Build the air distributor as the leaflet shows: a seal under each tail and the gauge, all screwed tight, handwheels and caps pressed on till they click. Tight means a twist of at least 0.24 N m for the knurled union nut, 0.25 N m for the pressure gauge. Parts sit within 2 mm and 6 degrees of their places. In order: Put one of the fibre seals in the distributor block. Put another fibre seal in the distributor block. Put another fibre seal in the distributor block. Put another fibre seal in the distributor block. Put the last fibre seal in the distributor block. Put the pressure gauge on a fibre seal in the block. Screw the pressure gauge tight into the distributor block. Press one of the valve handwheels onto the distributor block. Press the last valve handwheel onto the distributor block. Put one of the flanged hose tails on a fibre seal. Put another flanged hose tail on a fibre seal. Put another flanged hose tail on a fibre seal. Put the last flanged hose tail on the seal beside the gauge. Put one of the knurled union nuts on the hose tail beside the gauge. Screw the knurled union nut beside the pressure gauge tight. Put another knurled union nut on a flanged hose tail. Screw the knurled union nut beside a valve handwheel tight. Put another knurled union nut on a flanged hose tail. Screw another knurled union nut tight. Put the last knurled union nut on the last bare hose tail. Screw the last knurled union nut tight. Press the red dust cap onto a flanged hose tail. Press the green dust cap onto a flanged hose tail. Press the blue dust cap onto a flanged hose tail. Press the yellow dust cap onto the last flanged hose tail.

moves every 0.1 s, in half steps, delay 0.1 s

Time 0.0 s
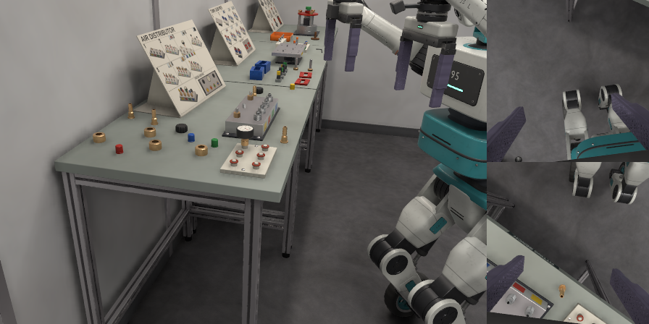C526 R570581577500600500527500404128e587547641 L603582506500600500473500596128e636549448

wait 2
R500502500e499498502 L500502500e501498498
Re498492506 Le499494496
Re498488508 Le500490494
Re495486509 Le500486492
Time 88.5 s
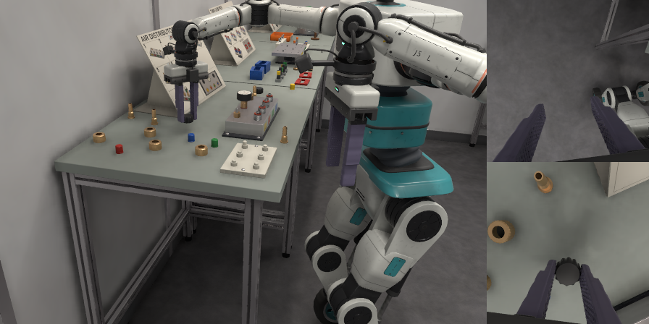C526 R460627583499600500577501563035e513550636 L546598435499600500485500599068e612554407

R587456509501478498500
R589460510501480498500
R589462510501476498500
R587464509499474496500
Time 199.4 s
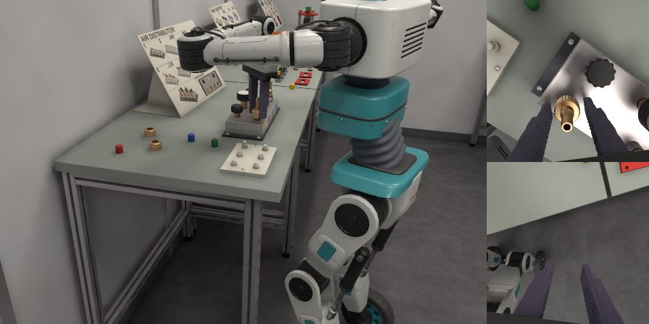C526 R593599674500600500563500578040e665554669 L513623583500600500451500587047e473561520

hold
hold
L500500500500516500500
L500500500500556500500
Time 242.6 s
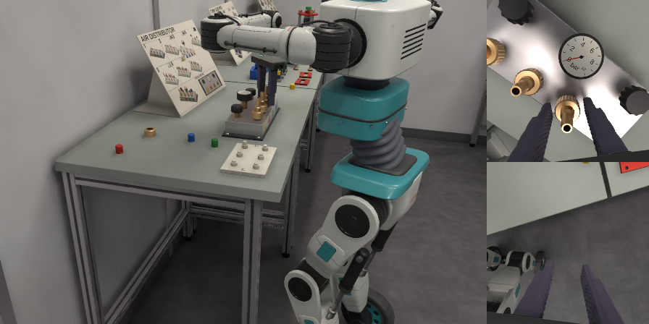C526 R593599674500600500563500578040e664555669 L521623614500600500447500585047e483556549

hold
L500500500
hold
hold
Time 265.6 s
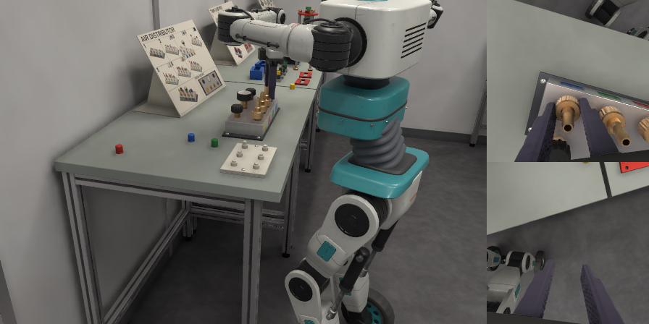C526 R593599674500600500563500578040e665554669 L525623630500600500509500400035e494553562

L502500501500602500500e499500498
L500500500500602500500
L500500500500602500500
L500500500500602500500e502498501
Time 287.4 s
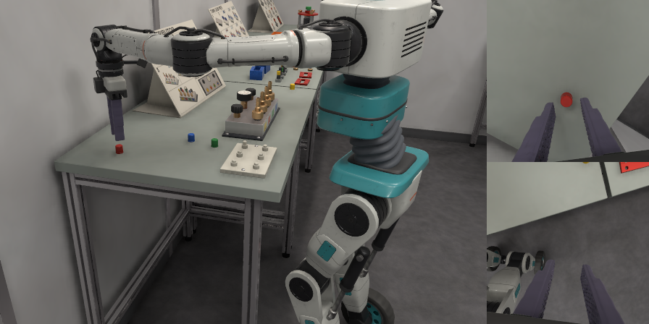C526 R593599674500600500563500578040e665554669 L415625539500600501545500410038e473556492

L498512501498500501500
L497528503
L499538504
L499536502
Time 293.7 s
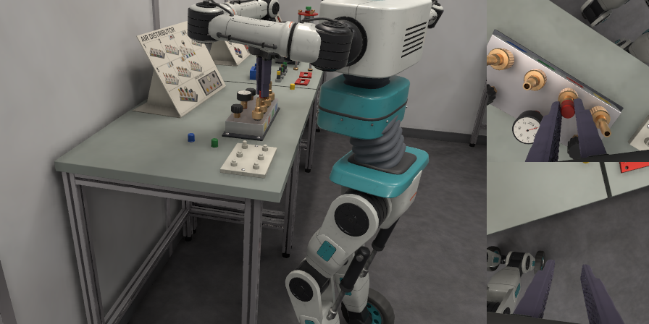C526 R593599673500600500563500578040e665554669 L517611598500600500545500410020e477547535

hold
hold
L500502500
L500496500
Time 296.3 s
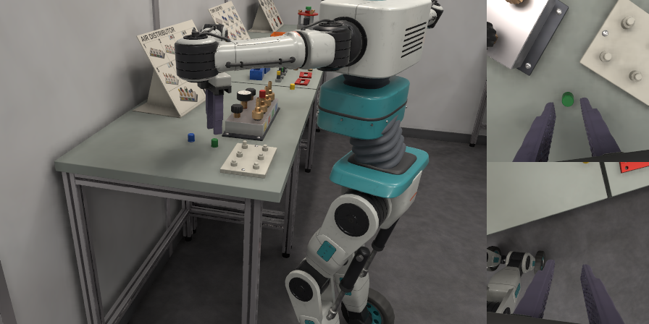C526 R593599674500600500563500578040e665554669 L481625554500600500544500410038e477556479

L502528501
L500536500
L498536499
L500532500
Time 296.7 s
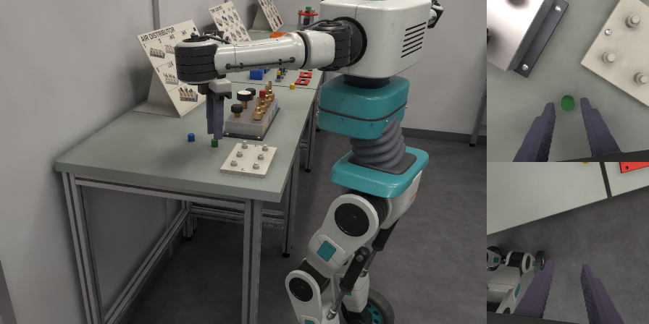C526 R593599674500600500563500578040e665554669 L481631554500600500544500410038e477558480

L500526500e499502502
L502514501
hold
L500500500
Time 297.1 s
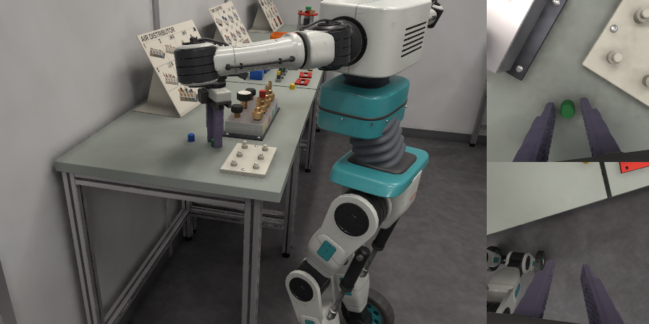C526 R593599674500600500563500578040e665554669 L481636554500600500545500410038e477559480

L500500500500500500472
hold
hold
hold
hold
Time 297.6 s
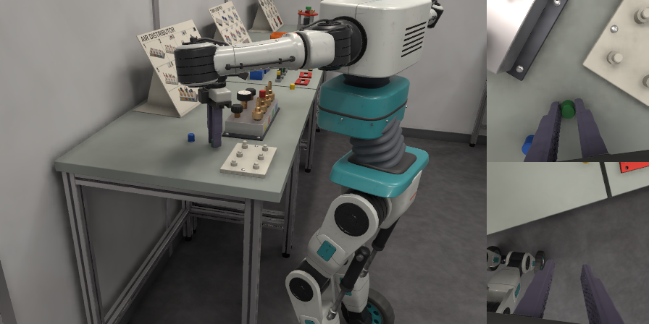C526 R593599674500600500563500578040e665554669 L481636555500600500545500410020e477559480

hold
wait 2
Re498510501 L501478502
L504454507
L519436528
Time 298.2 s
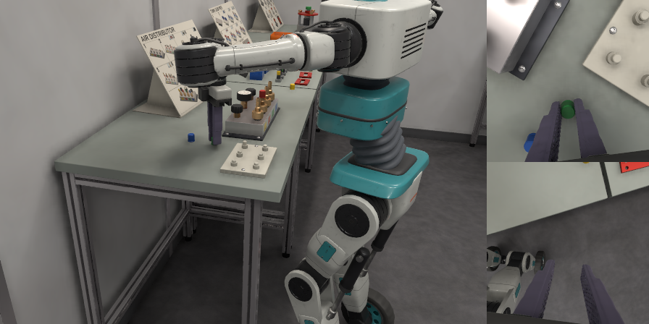C526 R593599674500600500563500578040e665555669 L481633555500600500544500410020e477559480

L534426549
L545430564
L550438574499500498500
L555446579e489470601
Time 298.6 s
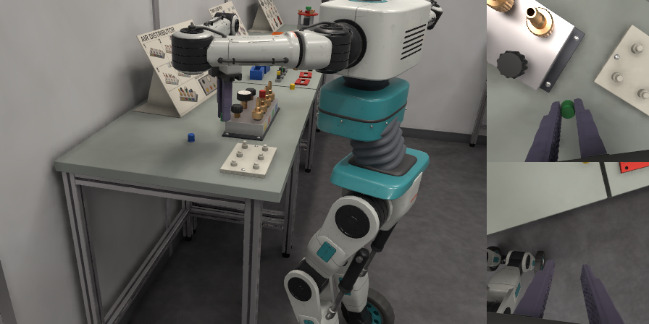C526 R593599674500600500563500578040e664555669 L490616569500600500545500410020e472553496

L557450582e498464601
L557452582
L557454582
L558456584
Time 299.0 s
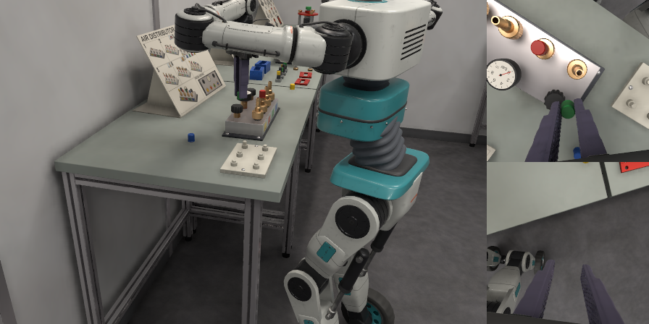C526 R593599674500600500563500578040e664555669 L501606584500600499545499410020e472548513

L558460584
L560464585
L560470585e542474588
L552494576e542484576
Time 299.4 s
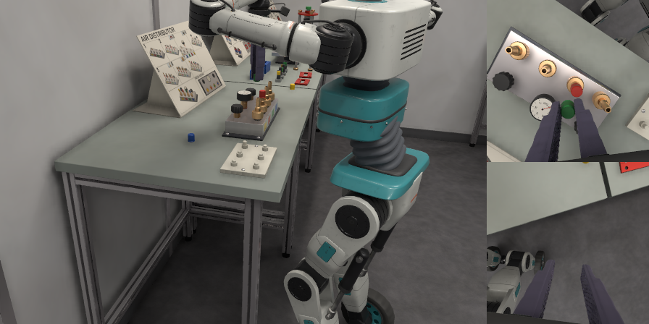C526 R593599674500600500563500578040e664555669 L514598603501600499544499410020e478542536

L541514561
L524524535
L507524512
L500516500
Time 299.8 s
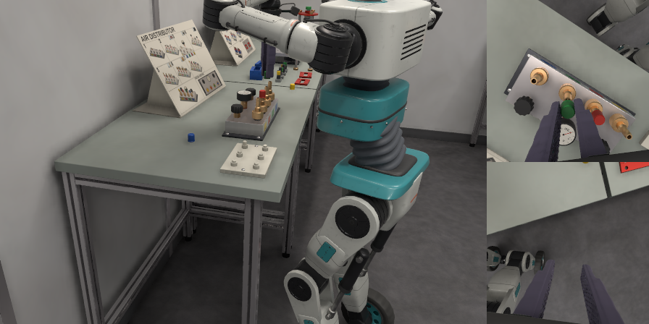C526 R593599674500600500563500578040e664555669 L521600615500600499544499410020e485541549

hold
hold
hold
L500514500
L500528500
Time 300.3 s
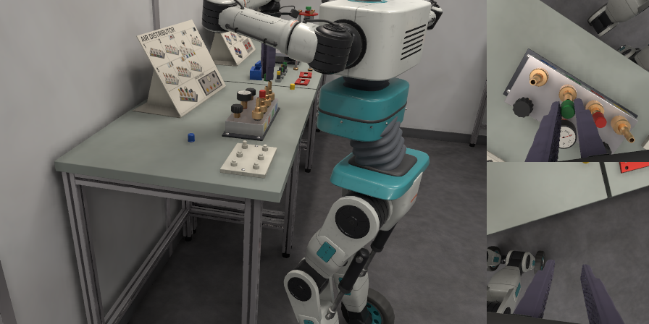C526 R593599674500600500563500578040e664555669 L521602614501600500545499410020e485542549

L500530500
L498524499
L498524499
L500522500
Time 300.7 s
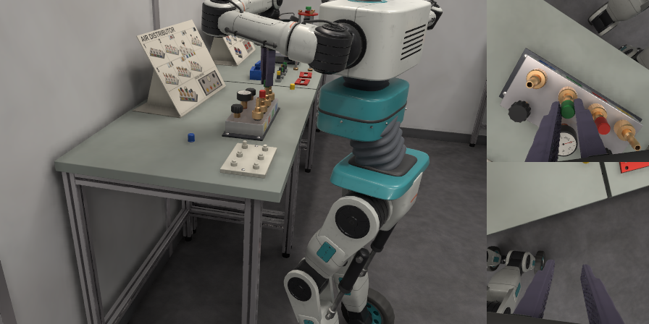C526 R593599674500600500563500578040e664555669 L521608614501600500545499410020e484546549

L500520500
L500520500
hold
hold
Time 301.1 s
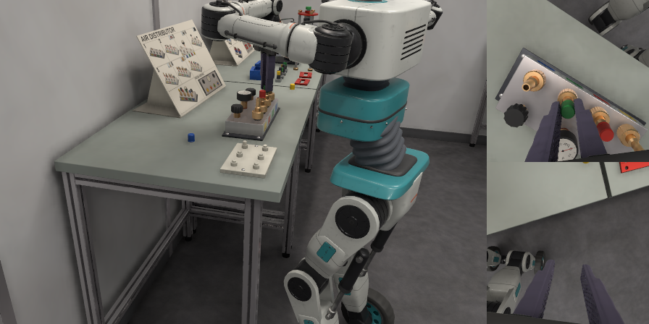C526 R593598674500600500563500578040e664555669 L521611614500600500545500410020e484548549

L500512500500500500500
hold
hold
L498508501
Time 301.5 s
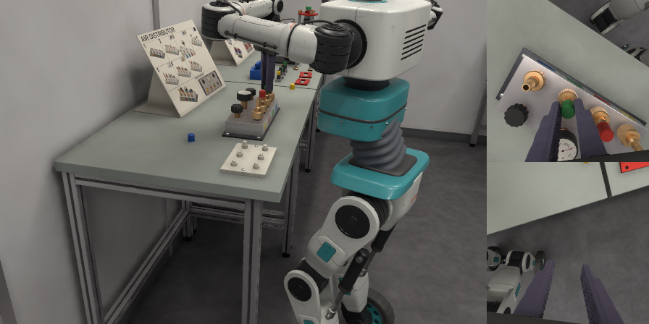C526 R593599673500600500563500578040e664555669 L521611614500600500545500410020e484548549

L498504501500500500515
L498504501500500500514
hold
hold
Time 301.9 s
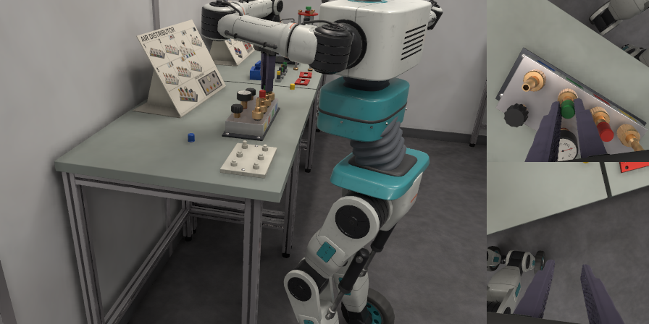C526 R593599674500600500563500578040e664555669 L521611614500600500545500410020e484548549

hold
hold
L502496499
L502480501
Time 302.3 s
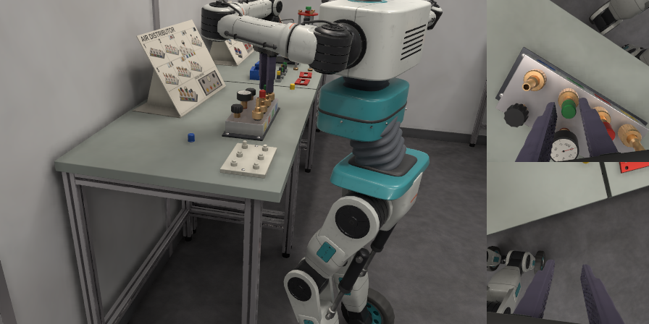C526 R593599674500600500563500578040e664555669 L521612615500600500545500410034e484548549

L497460497500500500504
L478452482
L454454463e477472454
L436480447
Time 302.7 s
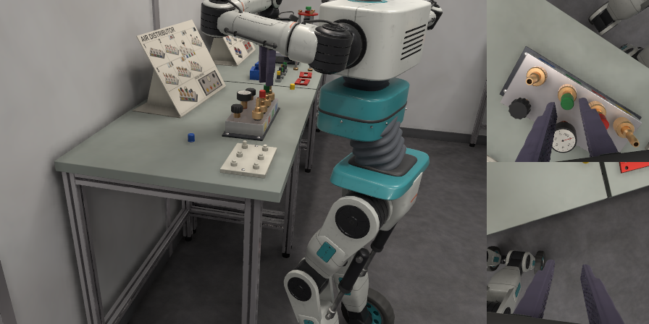C526 R593599674500600500563500578040e664555669 L519605613500600500544500410034e483545547

L426508436
L423526433
L422532435
L424536436
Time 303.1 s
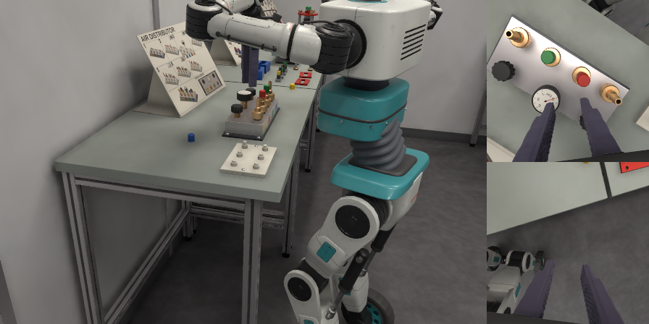C526 R593599674500600500563500578040e664555669 L504604599500600501545500411038e475545530

L424538438e483518419
L424540438e489516425
L424538436e494518424
L424538436e498518423
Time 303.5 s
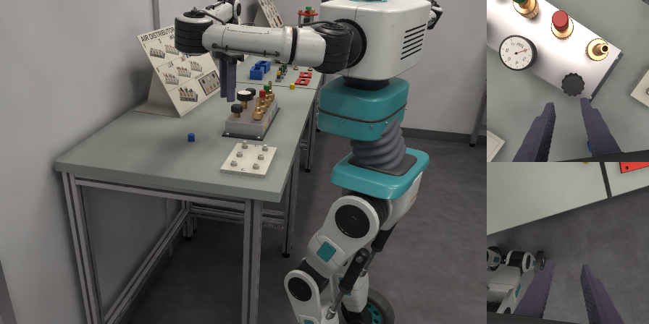C526 R593599674500600500563500578040e664555669 L487613585500600500544500410038e472550512

L426538436
L427538439
L430536444
L444528456
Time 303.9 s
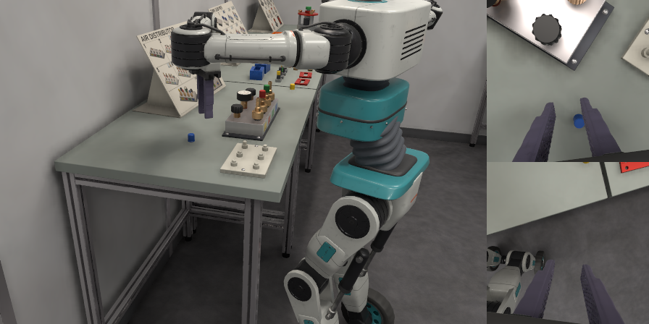C526 R593599674500600500563500578040e664555669 L471621571501600500544500410038e472555496

L465518470
L483508485
L495502495
L498500499
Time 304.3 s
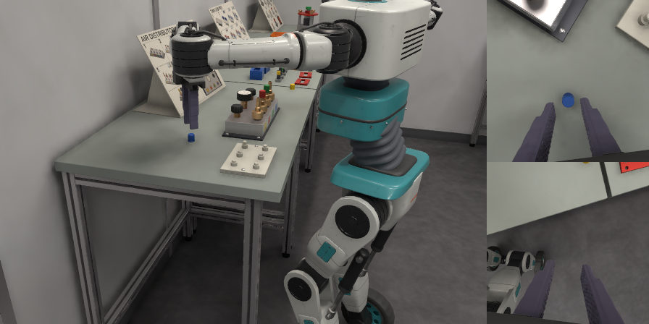C526 R593599674500600500563500578040e664555669 L463625564501600500544500410038e474557489

hold
L500502500
L502514501
L502528501
L500534500
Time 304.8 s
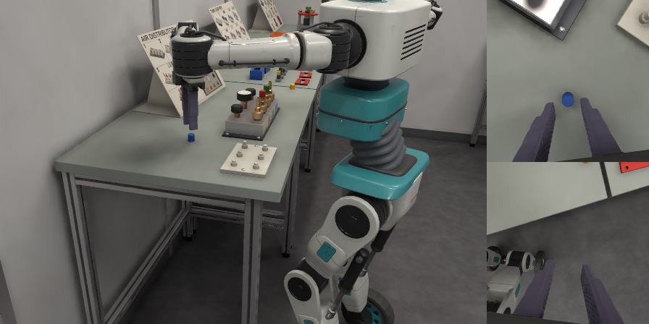C526 R593599674500600500563500578040e664555669 L463627563500600500545500411038e474557489

L500536500
L500534500
L499526502
L500514500
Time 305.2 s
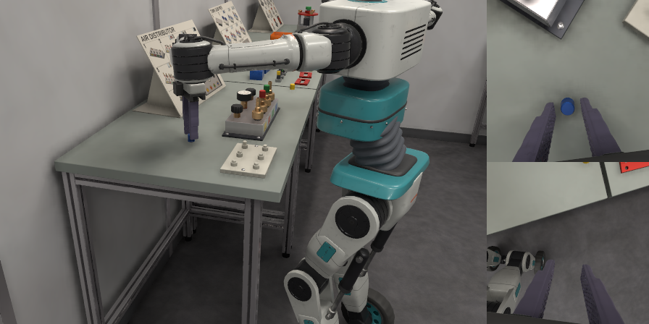C526 R593599674500600500563500578040e664555669 L463634563500600500545500410038e474560489

L500504500499502502500
hold
L500500500500500500472
hold
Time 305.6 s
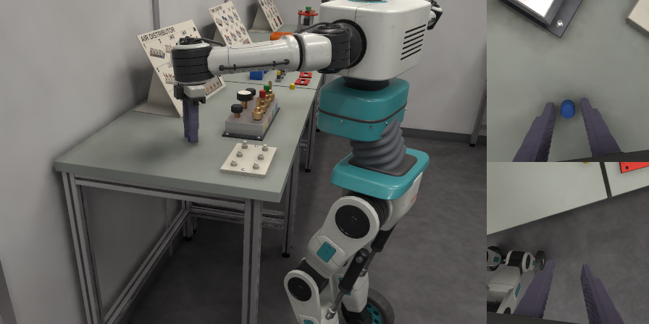C526 R593599674500600500563500578040e664555669 L463636564500600500544500410038e474561490

hold
hold
hold
hold
hold
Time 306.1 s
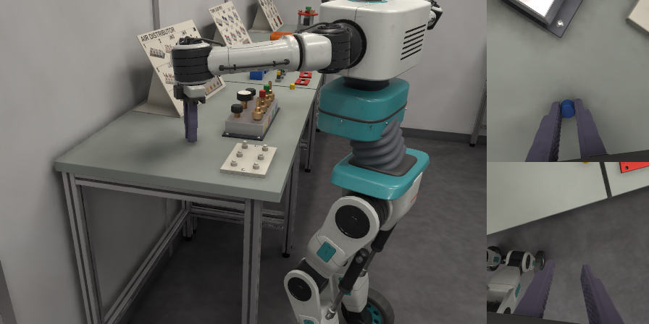C526 R593599674500600500563500578040e664555669 L463636563500600500544500410020e474561490

hold
L502480501e499488502
L505456505e498476499
L514434516
L530424529
